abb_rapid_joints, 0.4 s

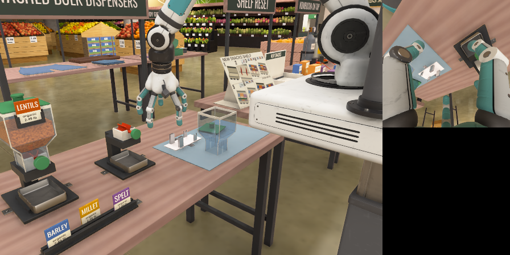R joints -21 28 116 -19 31 35, 545 139 198, 18 -11 -98, 98 4 17, 138, tips 0 -78 147, 73 -24 147, 45 62 147, -45 62 147, -73 -24 147. Torso joints 748. Base. Camera -146 694 480, 66 -66 -36, -71 -71 -1
MoveAbsJ [-20.6,27.6,115.8,-19.2,30.7,34.9], vmax, fine, tool0;
g_MoveTo 138.4;
Set_thumb [0.0,-77.9,146.8];
Set_index [73.3,-23.7,147.0];
Set_middle [45.4,62.1,147.0];
Set_ring [-45.2,62.1,147.1];
Set_little [-73.1,-24.0,147.0];
Set_torso [747.9];
Set_base [0.0,0.0,0.0];

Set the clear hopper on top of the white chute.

MoveAbsJ [-23.5,29.5,116.2,-37.3,41.8,51.6], vmax, fine, tool0;
g_MoveTo 158.1;
Set_thumb [0.0,-89.9,147.2];
Set_index [85.1,-28.2,147.0];
Set_middle [52.5,72.6,147.1];
Set_ring [-52.4,72.6,147.1];
Set_little [-85.9,-27.5,147.0];
Set_base [0.2,0.0,0.0];
